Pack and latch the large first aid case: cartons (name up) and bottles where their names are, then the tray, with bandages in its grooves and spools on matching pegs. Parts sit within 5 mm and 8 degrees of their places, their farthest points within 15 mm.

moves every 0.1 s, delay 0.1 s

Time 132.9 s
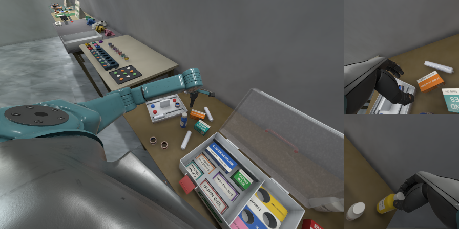C550 R662598253500600500567500574020t515531624i521566625m504565625e615552169 L526610367500600500477500403062t515492624i521415625m504415625e449577332

L498529515501499500500
L500519505
L501507501
hold
hold
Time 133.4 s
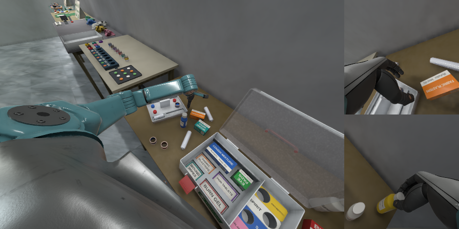C550 R662598253500600500567500574020t515531624i521566625m504565625e615552169 L524622378500600500480500402062t515492624i521415625m504415625e450579331

B499501499
Rt499510497i500494498m501495498 B496506489
B489514472
B482523456
B478528446
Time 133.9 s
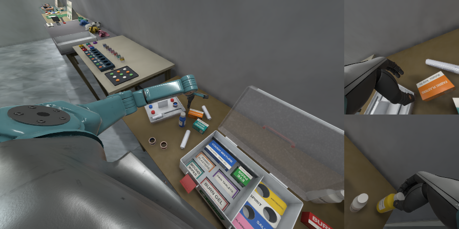C550 R662598253500600500567500574020t515530624i521566625m504565625e617552171 L524622378500600500480500402062t515492624i521415625m504415625e449579330

B478529444
B481525452
B487518466
B495508485
hold
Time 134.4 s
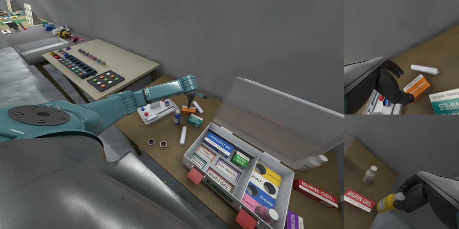C550 R662598253500600500567499574020t514530624i521565625m504565625e615552169 L525622378500600500480500402062t515492624i521415625m504415625e450579331

hold
hold
Rt501511497
hold
hold
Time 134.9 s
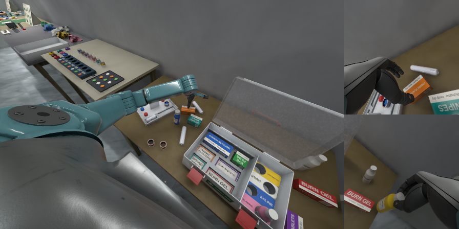C550 R662598253500600500567500574020t515530624i521565625m504565625e615552169 L525622378500600500480500402062t515492624i521415625m504415625e450579331

R496487504 L500504500
R490475508 L500509499
R478470513 L500515499
R466472516501501500500 L501517500
R457476516501502499500 L501513500
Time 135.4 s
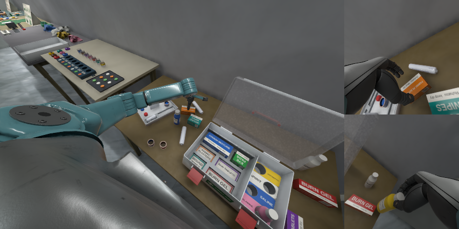C550 R656588257500600500567499574020t515530624i521565625m504565625e615550170 L525627378500600500480500402062t515492624i521415625m504415625e450580330

R453481514502503499500 L501507499
R450486512502504499500
R448490512502504499500
R448494512502504499500
R448498512502504499500
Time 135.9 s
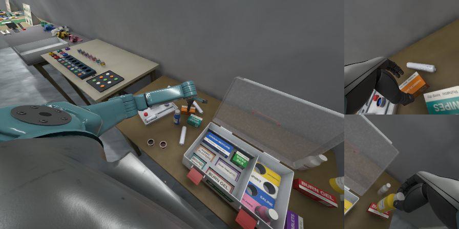C550 R633580264503600503571495570020t515530624i521565625m504565625e616551174 L525629378500600500480500402062t515492624i521415625m504415625e450582329

R448503513502504499500e503511527
R449507515502504499500e502514534
R452514517502504499500e499520540
R455521520502503499500t502511498m500494498e495525543
R463529522502502499500e490526540
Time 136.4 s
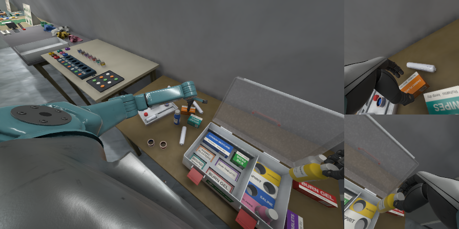C550 R606583271506600507576491564020t515530624i521565625m504565625e617558190 L525630378500600500480500402062t515492624i521415625m504415625e450582329

R471534523501502499500e488525533
R482534518
R491529513
R497518507
R499508503t499509497i500496499m500496498 L500500500
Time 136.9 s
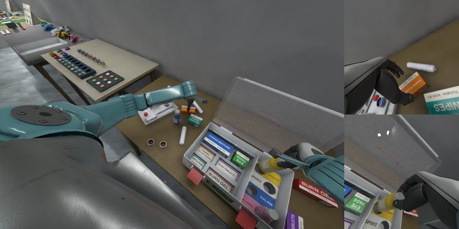C550 R592600282508599508578489561020t516530625i521566625m504565625e612570204 L525629378500600500480500402062t515492624i521415625m504415625e450582329

Rt499510497i500495499m500495498
Rt499511497
Rt500511497
Rm501495498
R500501500 L500502500
R501505501 L499510501
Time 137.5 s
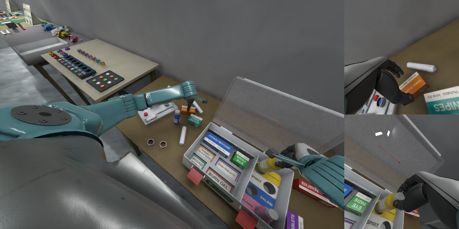C550 R592601282508599509578489562020t516530625i521566625m504565625e611571204 L525629378500600500480500402062t515492624i521415625m504415625e450582329

R502511501501500500500 L499518501
R501513500 L500521500501501500500
R500511499 L500518500
R499507499 L500511500500500500500
R499504499
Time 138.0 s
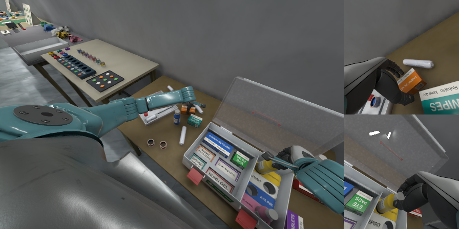C550 R593606282508599509578488562020t516530625i522566625m504565625e610573202 L525637378500600501480500402062t515492624i521415625m504415625e451584327

R502504502497500502500
R505506505495500505500
R506511508494500506500
R506516508494500505500
R504517505
